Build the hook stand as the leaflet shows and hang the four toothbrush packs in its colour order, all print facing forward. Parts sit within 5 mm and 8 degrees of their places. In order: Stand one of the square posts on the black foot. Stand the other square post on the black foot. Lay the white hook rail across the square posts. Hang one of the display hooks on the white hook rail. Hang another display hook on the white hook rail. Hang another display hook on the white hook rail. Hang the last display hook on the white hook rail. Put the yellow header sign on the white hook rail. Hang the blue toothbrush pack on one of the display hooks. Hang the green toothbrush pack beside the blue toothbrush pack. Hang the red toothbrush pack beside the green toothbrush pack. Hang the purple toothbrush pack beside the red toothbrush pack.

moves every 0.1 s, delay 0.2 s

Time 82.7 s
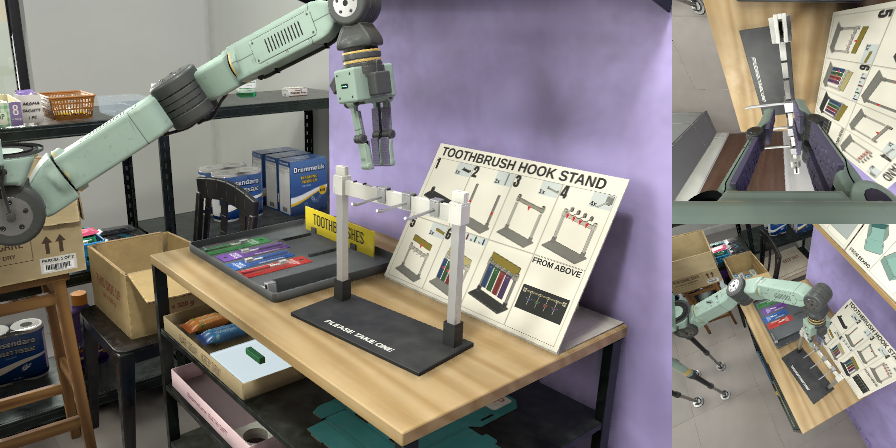C518 R512554519515598488584493554023e427533558

R479505502500519495500
R480507503501519495500
R480509504501519495494e491514528
R479510504502519496500e492518526
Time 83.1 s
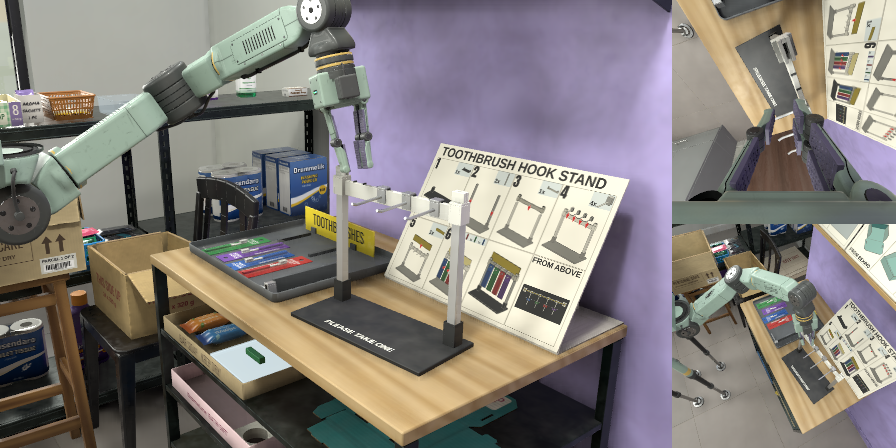C518 R503556520521597485595484529023e420533573

R480513506502519497500
R479514507502520497500
R480515507502519498500
R480518509503519498500
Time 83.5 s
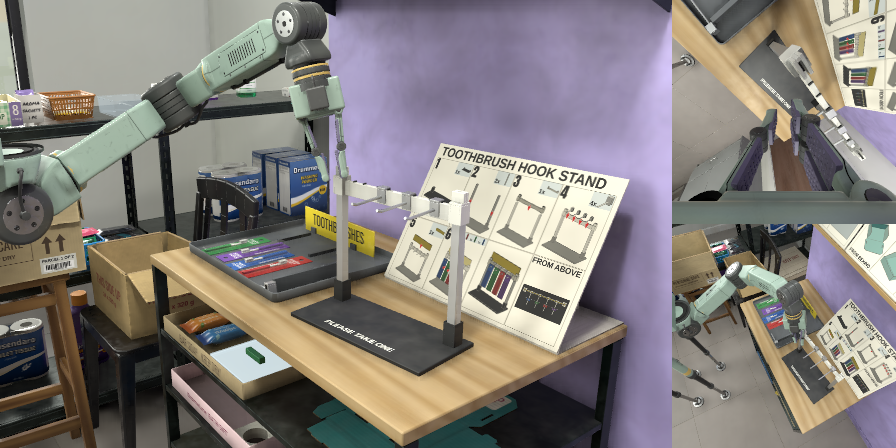C518 R495561523522596481597478501017e416540584

R480521511504519498500
R480523514504519499500
R481524515503519500500
R481527516503520501500
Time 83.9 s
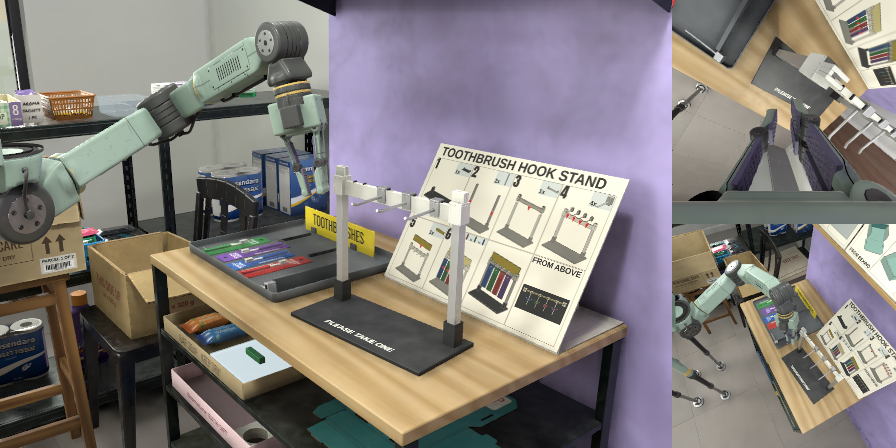C518 R486570527520596481593475473017e410547593

R480530517503520502500
R480532518503520503500
R481533518503519503500
R481535518502519503500
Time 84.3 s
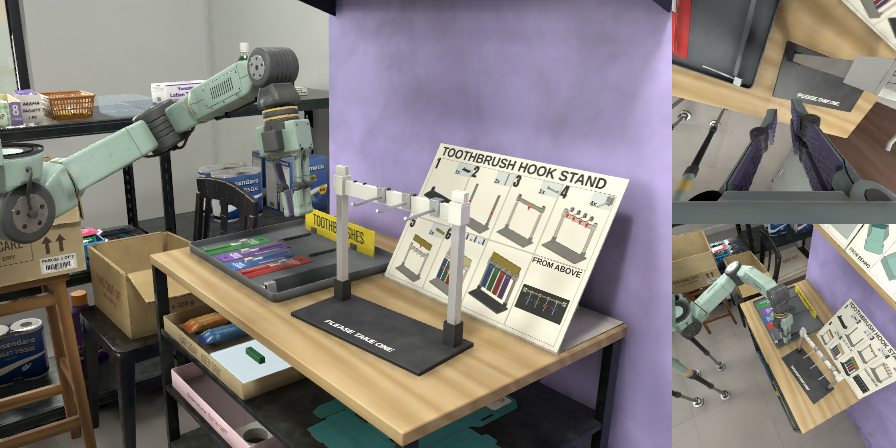C518 R478582535513597480581478446017e405556600

R481537519502519504500e490529513
R482538518501518505500e488520511
R484537516500517506500e487510509
R488531512500511504500e489507507
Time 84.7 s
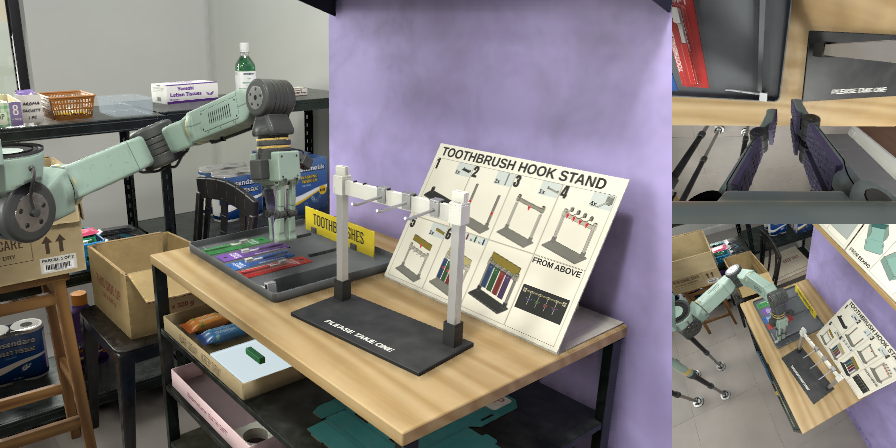C518 R470598542502598480564483425017e400566606

R495522506500505502500
R499512502
hold
hold
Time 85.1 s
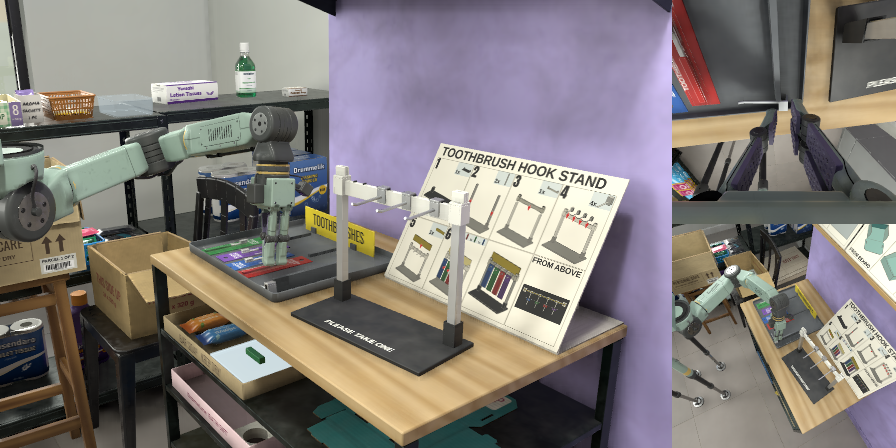C518 R467608546496598480556486419017e397569608

hold
hold
R499503498
R498508497
R498512496
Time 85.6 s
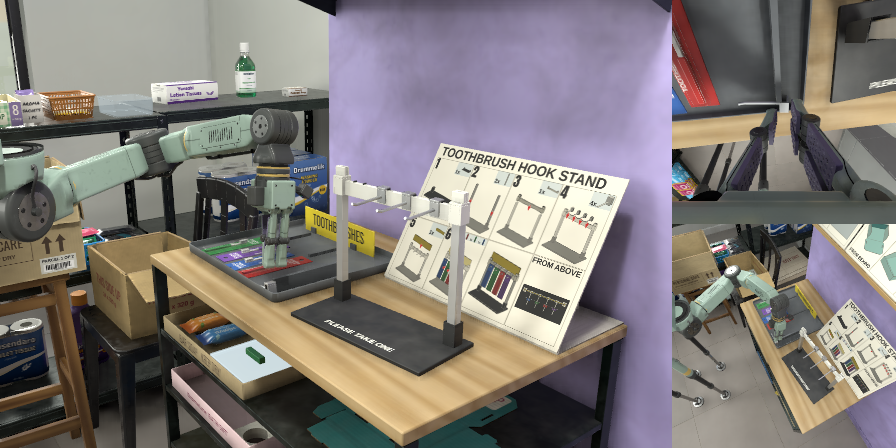C518 R467608545496598480556486419017e397569608

R500514497
R500514497
R499513497
R499510498
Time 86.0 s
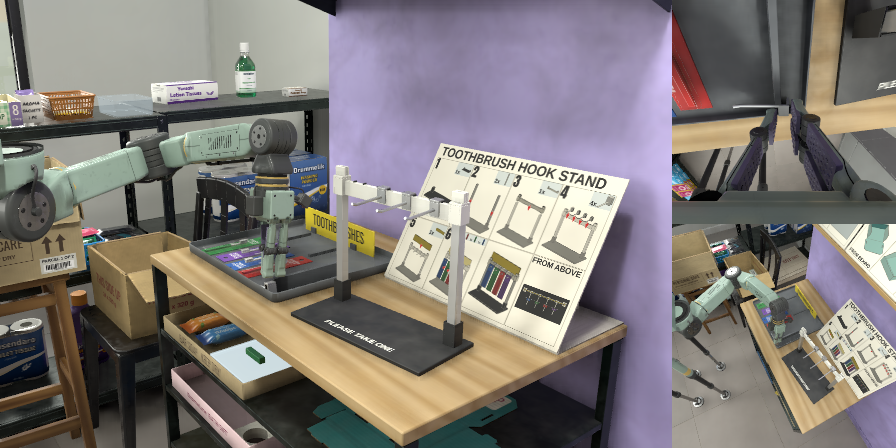C518 R467614544496598480557486419017e397572608

R500507499
R500504499
R500502499
R500501500
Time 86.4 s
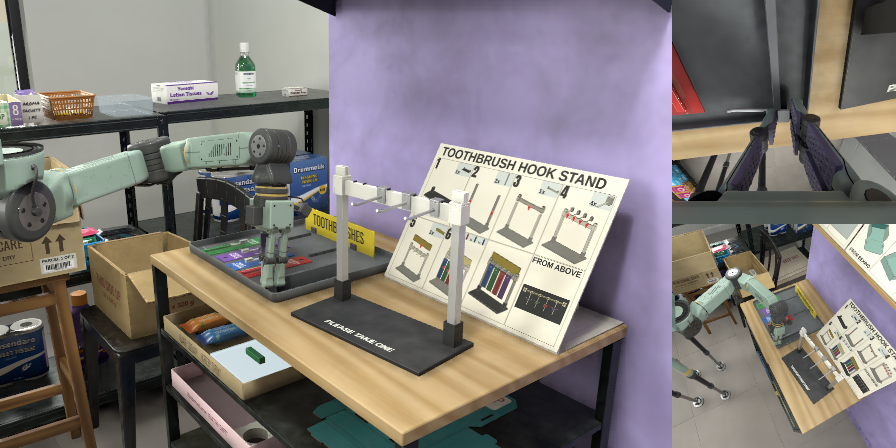C518 R466617543496598480557486419017e397573608

hold
R500500500500500500483
R500500500
hold
hold
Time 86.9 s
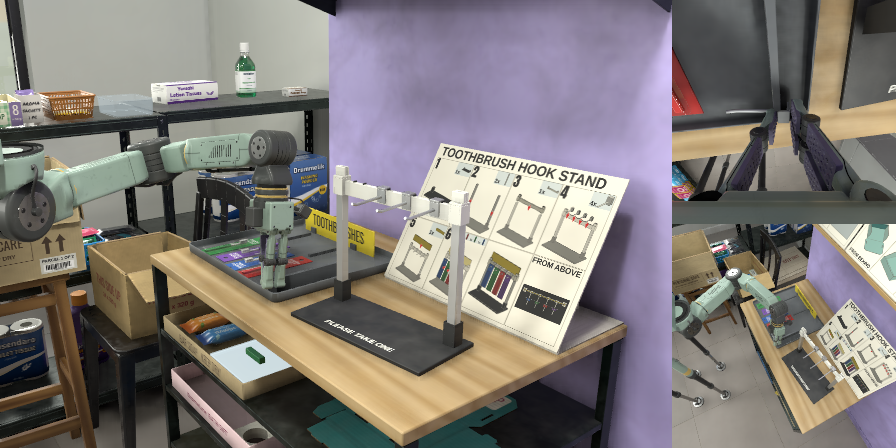C518 R466617543496598480557486419016e397574609

hold
hold
hold
hold
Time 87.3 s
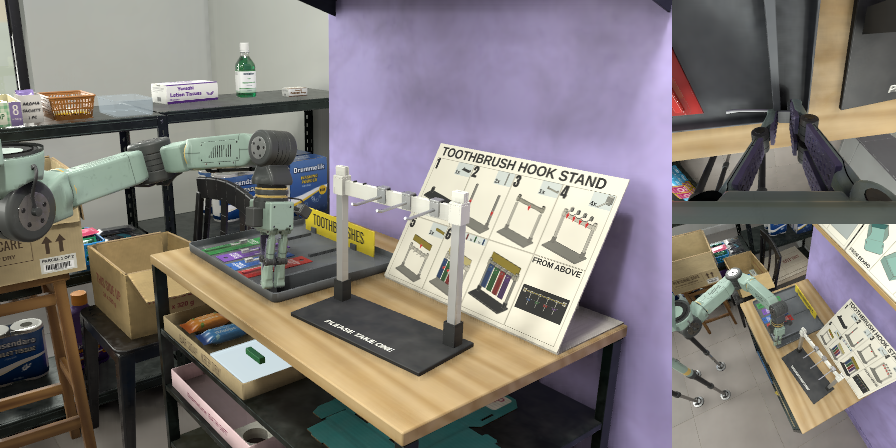C518 R466617543496598480556486419014e397574609

R500491500
R500481500
R502470499501498499500
R503464498501496498500
